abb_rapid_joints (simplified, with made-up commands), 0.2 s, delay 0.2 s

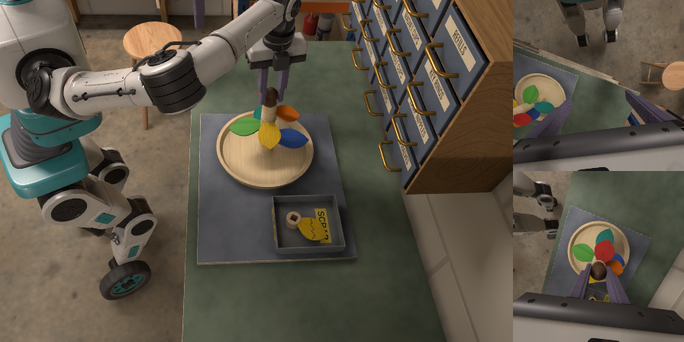R joints -45 131 47 84 -62 87 -50, 492 -361 1039, 0 0 -100, 96 -29 0, 34. L joints 121 4 -95 73 -60 97 -111, 439 -28 1103, 0 0 -100, 0 100 0, 128. Torso joints 336. Camera 37 -935 1762, 34 46 -82, 84 -54 5
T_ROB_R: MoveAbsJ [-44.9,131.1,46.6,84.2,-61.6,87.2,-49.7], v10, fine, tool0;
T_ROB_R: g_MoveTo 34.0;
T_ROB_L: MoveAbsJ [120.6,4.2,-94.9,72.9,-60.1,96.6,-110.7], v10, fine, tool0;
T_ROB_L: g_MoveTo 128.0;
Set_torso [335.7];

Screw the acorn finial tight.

T_ROB_R: MoveAbsJ [-41.5,134.3,39.5,83.8,-57.2,83.6,-0.8], v150, fine, tool0;
T_ROB_R: g_MoveTo 23.9;
T_ROB_L: MoveAbsJ [120.6,4.0,-94.9,72.5,-60.0,96.7,-111.0], v10, fine, tool0;
Set_torso [334.7];
